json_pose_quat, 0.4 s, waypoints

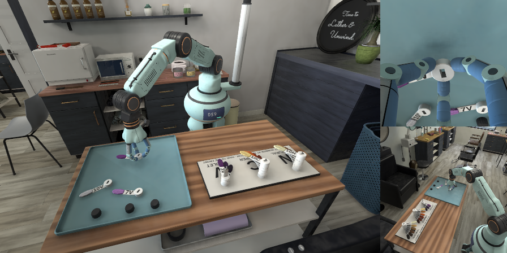R 449 -469 54, 1 -1 -100, 91 41 0, 24, tips 0 -20 146, 16 9 146, -19 11 146. Base. Camera 1083 -363 567, -83 16 -53, 22 98 -3
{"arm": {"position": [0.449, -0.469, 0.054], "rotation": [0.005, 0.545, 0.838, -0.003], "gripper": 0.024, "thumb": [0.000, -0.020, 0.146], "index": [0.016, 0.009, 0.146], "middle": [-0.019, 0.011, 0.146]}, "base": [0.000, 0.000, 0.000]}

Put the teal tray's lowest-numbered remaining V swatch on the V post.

{"arm": {"position": [0.529, -0.344, 0.103], "rotation": [0.005, 0.722, 0.691, -0.003], "gripper": 0.009, "thumb": [0.000, 0.003, 0.134], "index": [-0.011, -0.006, 0.127], "middle": [0.010, -0.006, 0.128]}}
